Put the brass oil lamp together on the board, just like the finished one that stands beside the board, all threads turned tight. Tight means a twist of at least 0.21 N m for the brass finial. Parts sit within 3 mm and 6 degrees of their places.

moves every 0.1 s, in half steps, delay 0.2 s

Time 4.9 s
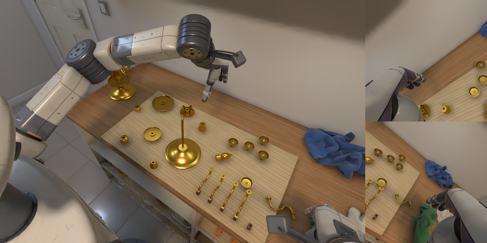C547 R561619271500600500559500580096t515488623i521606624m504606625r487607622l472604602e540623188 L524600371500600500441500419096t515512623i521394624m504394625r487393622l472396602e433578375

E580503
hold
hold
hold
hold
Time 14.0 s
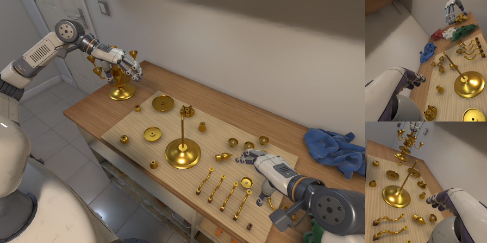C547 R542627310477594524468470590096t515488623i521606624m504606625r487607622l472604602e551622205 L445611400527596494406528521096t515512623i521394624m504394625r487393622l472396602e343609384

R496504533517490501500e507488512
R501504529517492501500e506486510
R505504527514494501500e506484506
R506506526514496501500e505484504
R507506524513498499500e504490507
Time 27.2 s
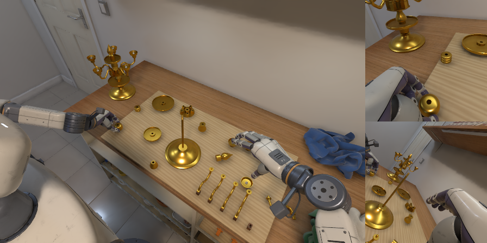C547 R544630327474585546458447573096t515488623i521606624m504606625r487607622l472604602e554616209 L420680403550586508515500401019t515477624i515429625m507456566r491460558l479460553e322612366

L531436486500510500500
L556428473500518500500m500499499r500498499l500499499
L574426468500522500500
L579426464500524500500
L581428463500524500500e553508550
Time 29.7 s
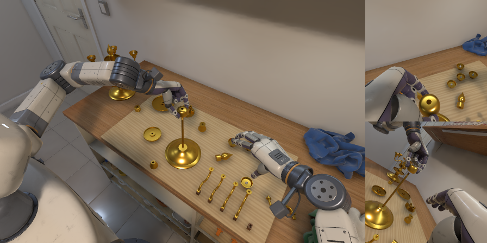C547 R544630327474585546458447573096t515488623i521606624m504606625r487607622l472604602e554616210 L497620368541586470440501420020t515477624i515429625m507455563r490457556l478459551e391605396

L500500500
L500504500499500503500
L500508500
L500510500
L499510498
L499508498
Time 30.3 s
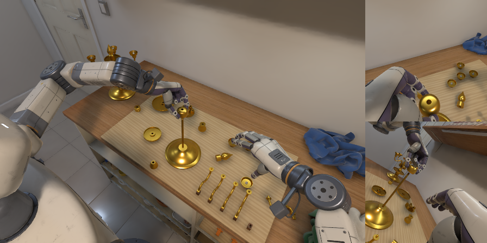C547 R544630327474585546458447573096t515488623i521606624m504606625r487607622l472604602e554616210 L497621368540587470440500420020t515477624i515429625m507455563r490457556l478459551e391606396

L500508500
L498510501
L498508501
hold
hold
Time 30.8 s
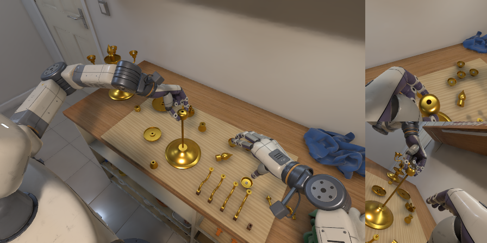C547 R544630327474585546458447573096t515488623i521606624m504606625r487607622l472604602e554616210 L497624368540587470440500420020t515477624i515429625m507455563r490457556l478459551e390608396

hold
L500520500e496504500
L500546500e491514501
L500572500e488534500
L500584500
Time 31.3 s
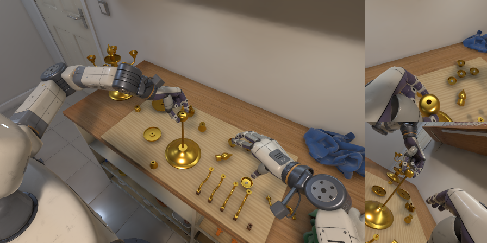C547 R544630327474584547458447573096t515488623i521606624m504606625r487607622l472604602e554616210 L497629368540587470440500420020t515477624i515429625m507455563r490457556l478459551e390609396

L499594498
L497598499
L500598500
L500594500e493544492
L500584500
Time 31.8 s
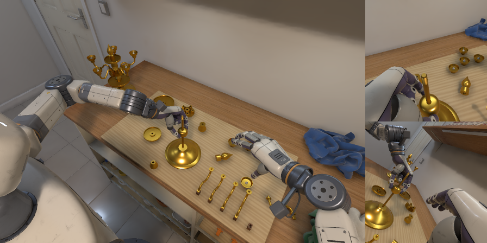C547 R544630327474585546458447573096t515488623i521606624m504606625r487607622l472604602e554616209 L497655368539587470440500420020t515477624i515429625m507455563r490457556l478459551e387622395

L498568501
L498546501
L498526501
L499512498
hold
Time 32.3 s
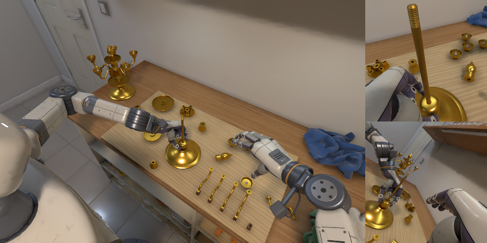C547 R544630327474585546458447573096t515488623i521606624m504606625r487607622l472604602e554616209 L497668368540587470440500420020t515477624i515429625m507455563r490457556l478459551e385630393

hold
Lt501485496i502515497
hold
L500500500t500492499i501508499
Lt500501500i500501500
Lt500502500i500498500
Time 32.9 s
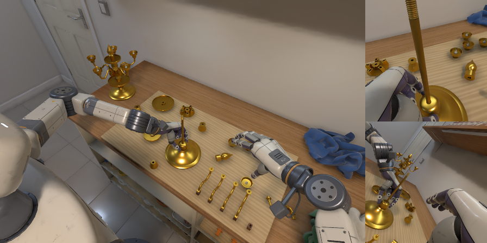C547 R544630327474585546458447573096t515488623i521606624m504606625r487607622l472604602e554616210 L497669368540587470440500420020t515477624i515429625m507455563r490457556l478459551e385631393

Lt501504500i500496500
Lt500507500i500493500m500501503r500501502l500501501
Li500495500m500501506r500500504l501503503
Lm500500506r500501504l500502505
Lt500501500m500500506
Lm500500505r500503504l500500502
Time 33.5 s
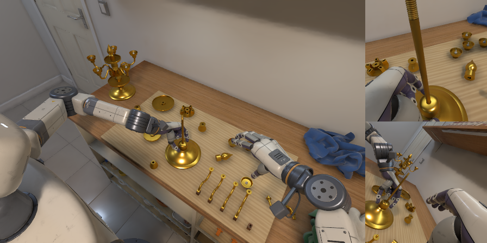C547 R544630327474585547458447573096t515488623i521606624m504606625r487607622l472604602e554616210 L497669368540587470440500420031t515485624i515421626m507456568r490458559l479461553e385631393

Lr500502504l501500502
Lm500500502r500501504
Ll501500502
Ll500500502
L498498501
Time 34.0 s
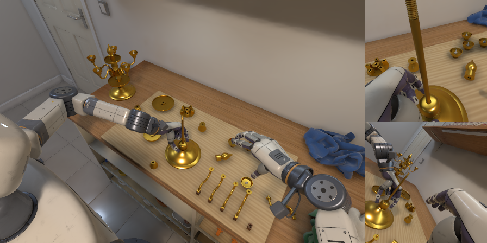C547 R544630327474585547458447573096t515488623i521606624m504606625r487607622l472604602e554616210 L497669368540587470440500420031t515485624i515421626m507456574r490460565l479461558e385631393

L494488506r500500501l500500501
L487478510
L480468514
L477462516
L480466517
L486476511
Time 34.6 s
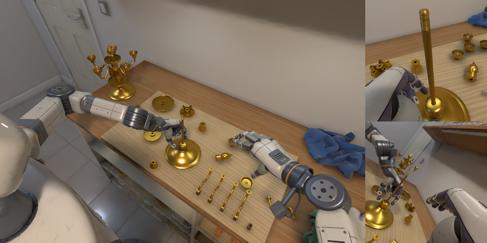C547 R544630327474584547458447573096t515488623i521606624m504606625r487607622l472604602e554616210 L494664370540587470440500420031t515485624i515421626m507456574r490460566l479461559e381627394

L494488506
hold
hold
hold
hold
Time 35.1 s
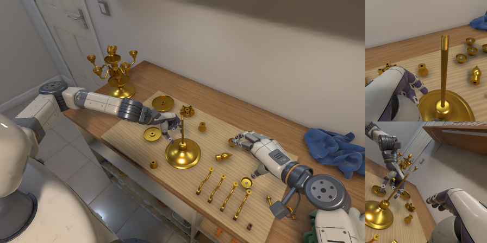C547 R544630327474585546458447573096t515488623i521606624m504606625r487607622l472604602e554616209 L492660372540587470440500420031t515485624i515421626m507456574r490460566l479461559e379625394

Lt500503501i500496501
Lt500511501i500487501
Lt500520500i500479499
Lt500522498i500480497
Li500487497
Lt500507498
hold
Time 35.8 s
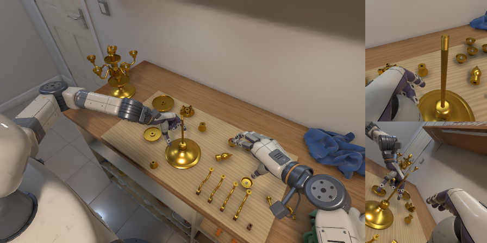C547 R544630327474585547458447573096t515488623i521606624m504606625r487607622l472604602e554616210 L492660372540587470440500420068t515510624i515396624m507456574r490460566l479461559e379625394

hold
L490504522501496502500t500497501i500504501e488490500
L480510549502490503500t500485501i500518498
R500500500 L469514577502484503500t500483498i500517497
L464518592501482506500t500487495i500515489
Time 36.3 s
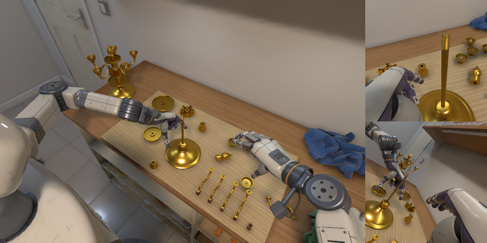C547 R544630327474584547458446573096t515488623i521606624m504606625r487607622l472604602e554616209 L491660375539587471442500419067t515510623i515398624m507456574r490460566l479461559e377624394

L459520604501478506500t500490489i501512485
L460520605503478505500t501490485i502511488e466492494
L459520604503478505500t501488488i501503494e469490495
L459520606503478505500t500495494i500503499
L457522607504478507500t500497498
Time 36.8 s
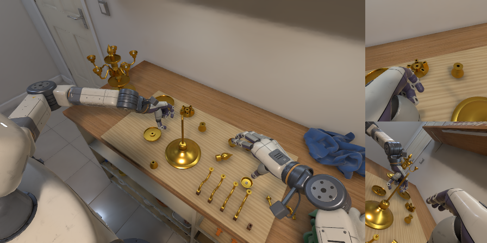C547 R544630327474585547458447573096t515488623i521606624m504606625r487607622l472604602e554616209 L480665402540590481458499409028t516484608i517425607m507456574r490460566l479461559e367623392

L459522606504478507500i500501500
R500500500 L460520605503478505500t501495499i501504499m500500498r500499498l500499499
L459520604503478505500t500499500i500502500m499500500r500500499l500499500e497498499
L460520601503478505500t500497499i500504499m500500499r500500498l500500499e504494502
L465518593503480505500t500501500i500498500m500500501r500500501l500500501
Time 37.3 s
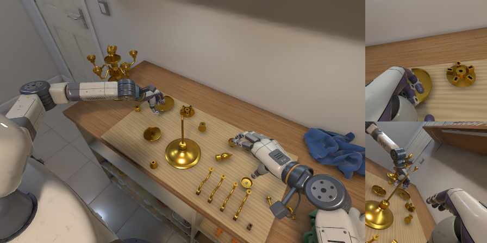C547 R544630327474585547458447573096t515488623i521606624m504606625r487607622l472604602e554616209 L471670427538592489475499403022t517479606i517428607m507456573r490460565l479461559e364623391

L473514572503484505500
L480508549502488503500
L489504525i500499501
hold
hold
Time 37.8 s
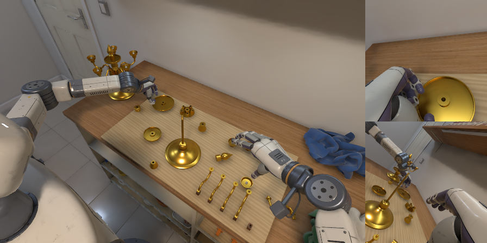C547 R544630327474585546458447573096t515488623i521606624m504606625r487607622l472604602e554616209 L463674446535593496489500401023t516479606i517427607m506456574r490460566l478460560e365623392

hold
L515506498
L531514498
L539522495
L537526496
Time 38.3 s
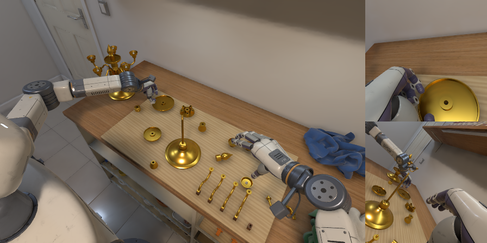C547 R544630327474585547458447573096t515488623i521606624m504606625r487607622l472604602e554616209 L466675446536593496489500401023t517479606i517426608m506456574r490460566l478460560e368624392

L528530497
L518532499
L509528499
L508520498
L504510500
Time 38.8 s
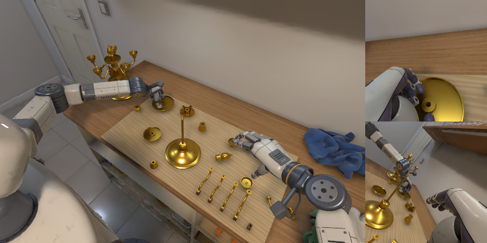C547 R544630327474585546458447573096t515488623i521606624m504606625r487607622l472604602e554616209 L472683445535593496489500401023t517479606i517426608m506456574r490460566l478460560e375628393

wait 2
Li499500500
hold
Lt500500501
hold
Lt500495500i500505500
L500504500
Li501505500
Li500505500
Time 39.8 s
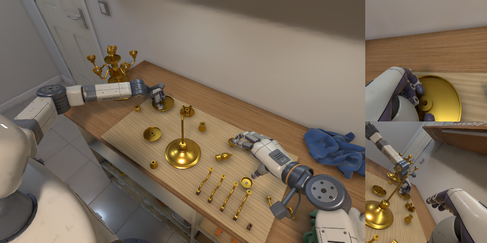C547 R544630326474584547458447573096t515488623i521606624m504606625r487607622l472604602e554616209 L473684445535593496489500401019t517477606i517429608m506456574r490460566l478460560e375628393

Lt500498500i500505500
Li500505500
Lt500497501i500499500
Lt500496501i500499500
Lt500496500
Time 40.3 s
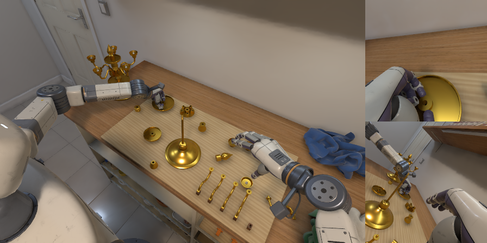C547 R544630327474585547458447573096t515488623i521606624m504606625r487607622l472604602e554616209 L473684445535593496489500401013t517474606i518435608m506456574r490460566l478460560e375628393

Lt500501500i500501500
Lt501494497i502509496m500500499r500500499l501500499
Lt501486494i503516492m500500497r500500497l501500497
Lt502480491i504519489
Lm500500497r500500497l500500497
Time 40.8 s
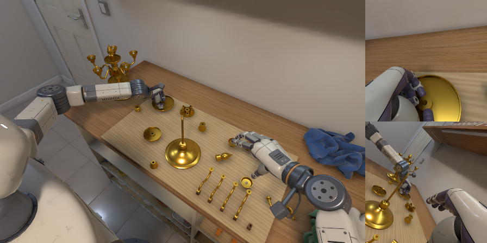C547 R544630327474585547458447573096t515488623i521606624m504606625r487607622l472604602e554616209 L473684445535593496489500401010t518472606i518436607m506456573r490460565l479460559e375628393

Lt502479490i504520488m500500497r500500497
Lm500500497l500500498
Lm500500497r500500497l501499498
hold
Lm500500497r500499497l500499498
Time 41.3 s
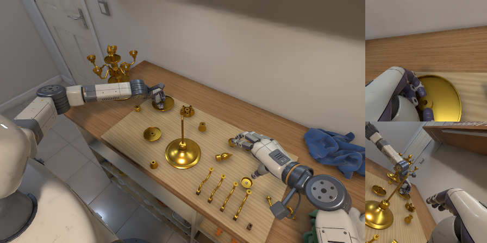C547 R544630326474584547458447573096t515488623i521606624m504606625r487607622l472604602e554616209 L472684445535593496489500401010t518471606i519435608m506456568r491460561l479460555e375628393

Ll501502500
hold
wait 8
L503494501
L503482501
L504466495
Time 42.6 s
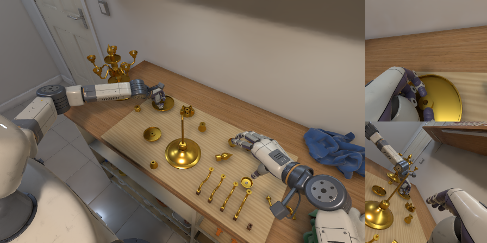C547 R544630326474585547458447573096t515488623i521606624m504606625r487607622l472604602e554616209 L472684445535594496489500401010t518470606i519435608m506456565r491459558l480461554e375628393

L504450488e496474505
L509442472
L514438454
L520436437
L524430427
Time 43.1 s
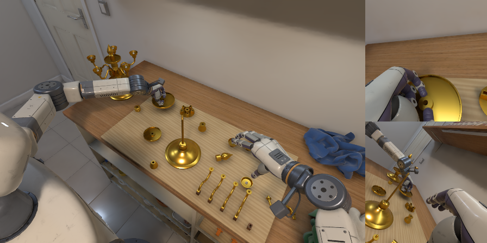C547 R544630327474585546458447573096t515488623i521606624m504606625r487607622l472604602e554616209 L474674440535593496489500401009t517470607i520436608m506456565r491459558l480461554e374624393

L525426422
L527422416
L529422415e527468507
L529422415e532468507
L529422415e536464506
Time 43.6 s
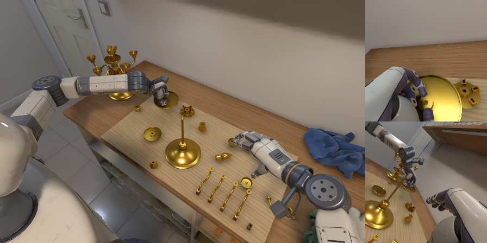C547 R544630327474585546458447573096t515488623i521606624m504606625r487607622l472604602e554616209 L481656420536593496489500401009t517470607i520436608m506456565r491459558l480461554e377618395

L529422415
L528422414
L526422415
L526422415
L527424416e560454495
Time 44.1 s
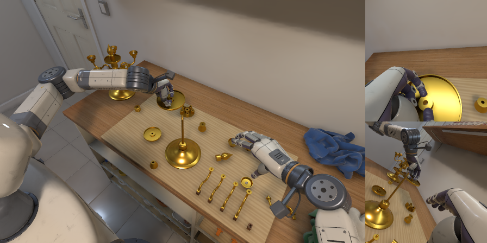C547 R544630327474585546458447573096t515488623i521606624m504606625r487607622l472604602e554616210 L488637399536593496489500401009t517470607i520436608m506456565r491459558l480461554e388610396

L528426418e568452489
L528434418e564454487
L527456421e561458485
L523480426e546452484
L519496438e536450483
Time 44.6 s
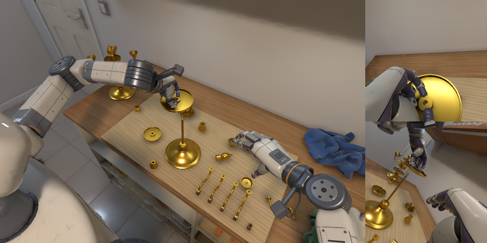C547 R544630327474585546458447573096t515488623i521606624m504606625r487607622l472604602e554616210 L496621376535593496489500401009t517470607i520436608m506456565r491459558l480461554e404599393

L514504450e527456484
L508512467e517476490
L504514484
L501510497
hold
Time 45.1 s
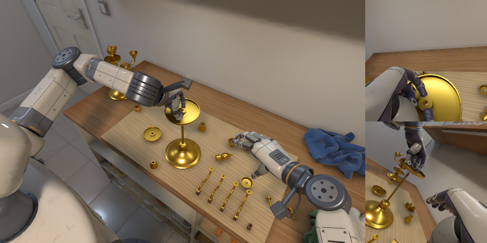C547 R544630327474585546458447573096t515488623i521606624m504606625r487607622l472604602e554616209 L499624367535593496489500401009t517471607i520436608m506456565r491459558l480461554e411591390

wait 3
L499496498
hold
hold
L497496499498500501500
L497498499496500500500
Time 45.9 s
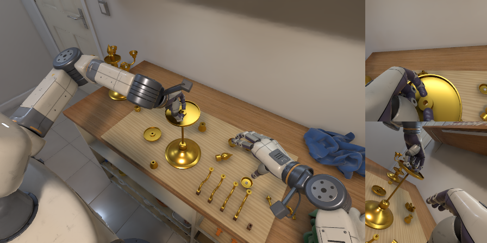C547 R544630327474585546458447573096t515488623i521606624m504606625r487607622l472604602e554616209 L499624367535593496489500401009t517471607i520436608m506456565r491459558l480461554e411591390

hold
L498502501
L498504501
L497508499
L499508498
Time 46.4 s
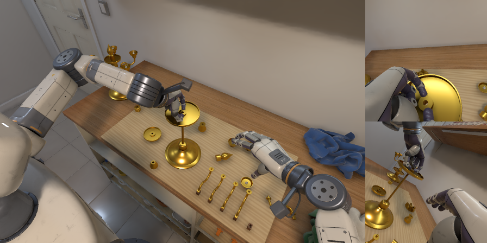C547 R544630327474585546458447573096t515488623i521606624m504606625r487607622l472604602e554616209 L498625367535593494489498401009t517470607i520436608m506456565r491459558l480461554e410592391

L499506498
L499504498
L497502499
hold
hold
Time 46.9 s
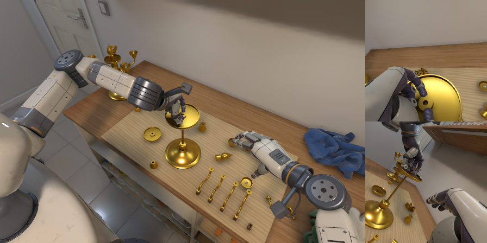C547 R544630327474585546458447573096t515488623i521606624m504606625r487607622l472604602e554616209 L498628367535593494489498401009t517471607i520436608m506456565r491459558l480461554e410594391

hold
hold
L500494500
hold
L499494498
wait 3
L499506498
L499516498
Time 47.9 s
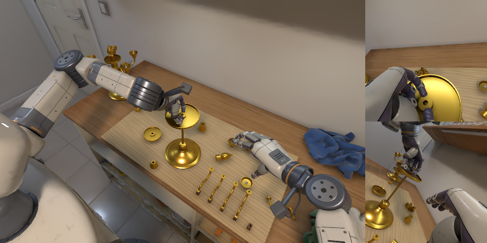C547 R544630327474585546458447573096t515488623i521606624m504606625r487607622l472604602e554616209 L498628367535593494489498401009t517470607i520436608m506456565r491459558l480461554e410594391

L500530500
L498542501
L497556499
L499566498e500534504
L499576498e501534502
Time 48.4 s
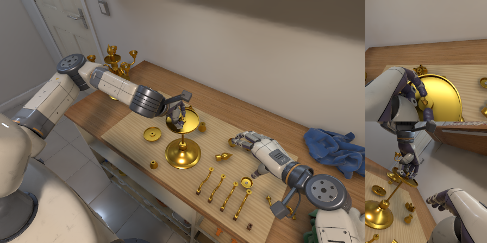C547 R544630327474585546458447573096t515488623i521606624m504606625r487607622l472604602e554616209 L498637367535593494489498401009t517470607i520436608m506456565r491459558l480461554e410599392

Re499500498 L500582500e498540501
L498578501e499546503
L500564500e502534499
Re499504498 L497554499e500528500
L499542498e500520500
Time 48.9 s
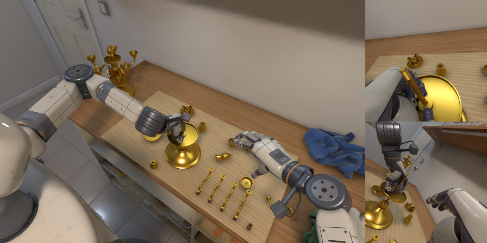C547 R544630327474585547458447573096t515488623i521606624m504606625r487607622l472604602e554615209 L498657367535593494489498401009t517471607i520436608m506456565r491459558l480461554e410609392

L499530498
L500516500
L497506499
L497500499
hold
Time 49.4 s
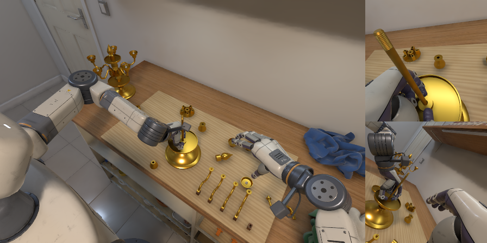C547 R544630327474585546458447573096t515488623i521606624m504606625r487607622l472604602e554617210 L498665367535593494489498401009t517470607i520436608m506456565r491459558l480461554e411614392

hold
L500498500t501489495i501511494l500501500
Lt501500500i500501500l500500501
L499498498t500502500i500498500l500499500
Lt500505501i500496500l500499500
Lt499508501i499492499m500500502r500500502l500500501
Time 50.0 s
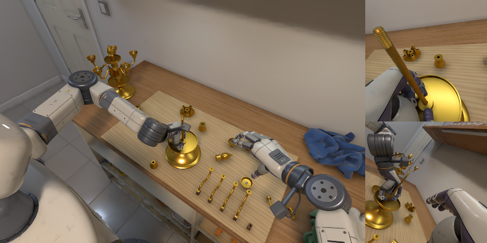C547 R544630327474585547458447573096t515488623i521606624m504606625r487607622l472604602e554617210 L498665367536593494489498401011t517472607i520435609m506456565r491459558l479461554e411614392

Lt499506500i498494499m500501506r500500504
Lt500503499m500500506r500501503l500500502
Lt500500499i498500500m500500506l500500502
Lr499500502
Lm500500503r499500502l500500502
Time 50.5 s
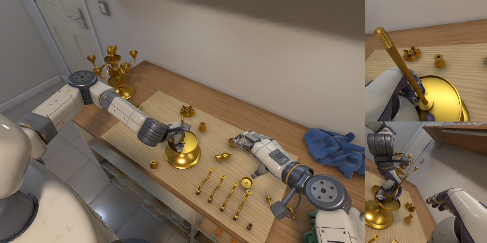C547 R544630327474585546458447573096t515488623i521606624m504606625r487607622l472604602e554617210 L498665367535593494489498401021t517479607i517427608m506457571r491460561l479461556e411614392

Lr500500502
Lr500500502l501500502
Lr500500502
L498496501r500500502
L488480503l500499501
L478460506r500500501
L475452505
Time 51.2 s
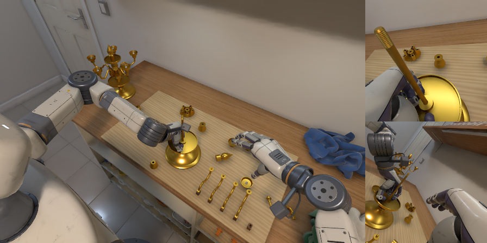C547 R544630327474585547458447573096t515488623i521606624m504606625r487607622l472604602e554617210 L498664367535593494489498401021t516478607i517428608m506457574r490460565l479461559e410613392

L477458504498500501500
L487476501
hold
hold
hold
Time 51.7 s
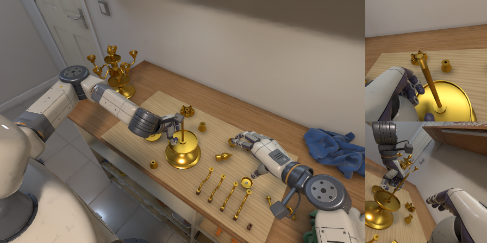C547 R544630327474584547458447573096t515488623i521606624m504606625r487607622l472604602e554617210 L493655368535593493489497401021t516478607i517428608m506457574r490460566l479461560e405609394

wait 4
Li500499502
Lt501505508i499492510
Lt503517516i498480516
Lt500527515i499474512
Lt499527507i500481505
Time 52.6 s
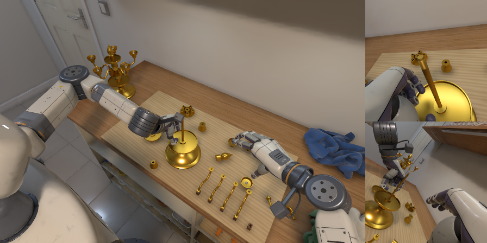C547 R544630327474585547458447573096t515488623i521606624m504606625r487607622l472604602e554617210 L493656368535593493489497401033t518485616i515417620m506457574r490460566l479461560e405609394

hold
Lt498507499i501495499
Li500497499
hold
L496500512502502499500t499488501i500516501e486492504
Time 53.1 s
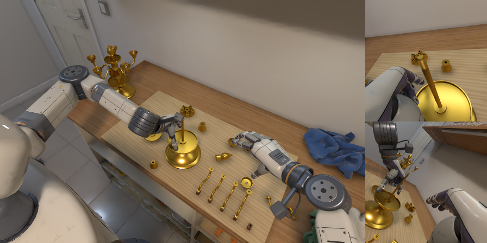C547 R544630327474585547458447573096t515488623i521606624m504606625r487607622l472604602e554617210 L493656368535593493489497401071t516512623i515395624m506457574r490460566l479461560e405609394

L485496530501504497500
R500500500499502503500 L473494556500508496500t500486500i500513500
L464494580498512492500t500488500i500506500
R498500501500500500500 L477502593498514489500t500494500i500507500
L504514596500516488500t501484500i501519499m500500497r500500498l500500498e433514501
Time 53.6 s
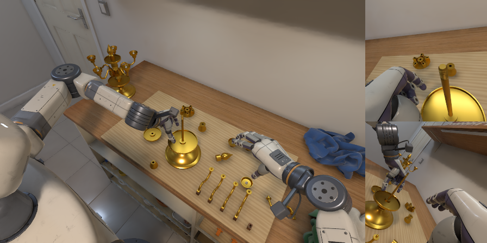C547 R545630326473584547459446574096t515488623i521606624m504606625r487607622l472604602e554616209 L489655378537592491483497401045t515495624i515413625m506457574r490460566l479461560e392609395

L539530584500518488500t500498500i500501500m499500500r500500501l500501500e474516499
L567540569501516490500m500500501r500500501
L581546557499514491500i499491500l500500501
L580544548499512491500
L568538539499510491500i500499500
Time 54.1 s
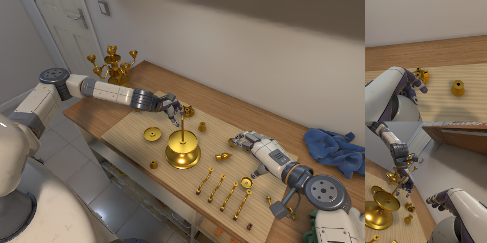C547 R544630327473584547459446574096t515488623i521606624m504606625r487607622l472604602e554616209 L499662398543589485469499405038t515490624i515417625m506457574r490460566l479461560e388614395

L550528529500508493500e533512497
L531518517500506496500e524506497
hold
L504502500
hold
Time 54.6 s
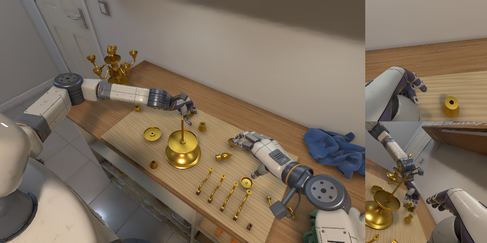C547 R544630327473584547459446573096t515488623i521606624m504606625r487607622l472604602e554616209 L510668405546587481463500407039t515491624i515416625m506457574r490460566l478461560e395618395

hold
L515504494t500495500i500506500
L530506487
L537512485t500495500i500505500
L537516485t500496500i500505500
L530524487500498500500t500497500i500505500
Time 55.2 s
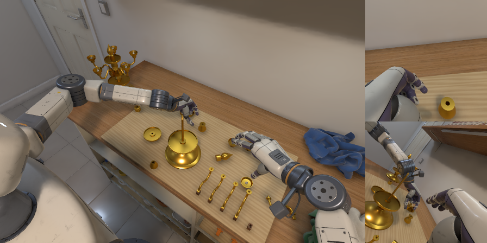C547 R544630327473584547459446574096t515488623i521606624m504606625r487607622l472604602e554616209 L513669403546587481463500407033t515487624i515421625m506457574r490460566l478461560e400619394

L521528492t500497500i500504500
L515526494t500496500i500504500
L513522495t500496500i500504500
Lt500496500i500504500
Lt500496500i500504500
